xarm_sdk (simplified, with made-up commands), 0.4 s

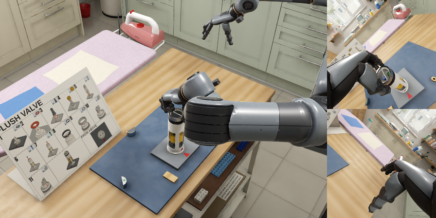R 556 -403 1095, 0 0 -100, 100 0 0, 96, tips 17 -13 122, 29 106 123, 6 107 125, -18 107 121. L 527 68 1063, 0 0 -100, -95 31 0, 63, tips 16 -7 124, 27 -87 125, 6 -87 125, -13 -42 59. Base. Camera 143 916 1940, 34 -65 -68, -89 -45 0
right.set_servo_cartesian([556.1, -402.6, 1094.9, -180.0, 0.0, 90.0])
right.set_gripper_position(850)
right.move_thumb(16.9, -12.7, 121.9)
right.move_index(29.1, 106.0, 123.5)
right.move_middle(5.6, 107.0, 124.6)
right.move_ring(-18.0, 106.8, 121.1)
left.set_servo_cartesian([527.3, 68.1, 1063.0, 179.8, -0.1, -108.0])
left.set_gripper_position(555)
left.move_thumb(16.2, -7.5, 123.8)
left.move_index(27.2, -86.5, 124.7)
left.move_middle(5.6, -86.7, 124.6)
left.move_ring(-13.4, -41.6, 58.6)
base.move(0.0, 0.0, 0.0)

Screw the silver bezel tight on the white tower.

right.set_servo_cartesian([556.5, -404.3, 1094.0, -180.0, 0.0, 90.0])
left.set_servo_cartesian([528.3, 65.3, 1063.0, 179.6, 0.1, -60.0])
left.set_gripper_position(562)
left.move_thumb(16.2, -6.7, 123.8)
left.move_index(26.8, -86.3, 124.7)
left.move_middle(5.6, -86.9, 124.6)
left.move_ring(-13.3, -40.3, 65.5)
base.move(-0.1, 0.0, 0.0)
